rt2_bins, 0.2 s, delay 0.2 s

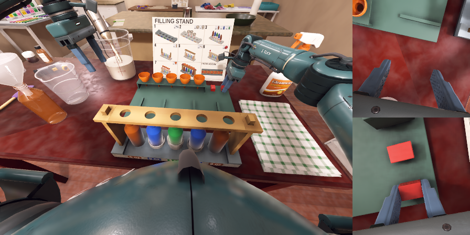R 646 -198 23, -1 21 -98, 100 -1 -1, 32. L 491 318 204, -1 -19 -98, -100 1 1, 64. Base. Head 5 50. Camera 106 7 394, 64 6 -76, 9 -100 0

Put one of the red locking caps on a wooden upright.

0 124 132 137 128 128 128 205 128 128 128 128 128 128 107 128 128 128 128 128
